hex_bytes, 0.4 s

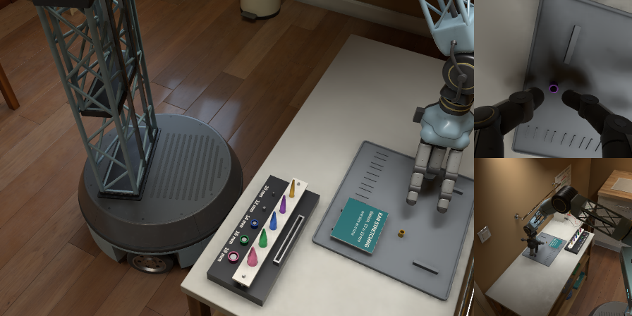R 426 832 716, 0 100 0, -29 0 -96, 22, tips 0 -24 175, 30 125 157, 0 22 178, -30 120 161. Base. Camera 881, 0 75 66, 100 0 0

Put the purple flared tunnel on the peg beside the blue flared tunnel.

80A815871800800800DA78008008008008008008008008008007F480A800800800
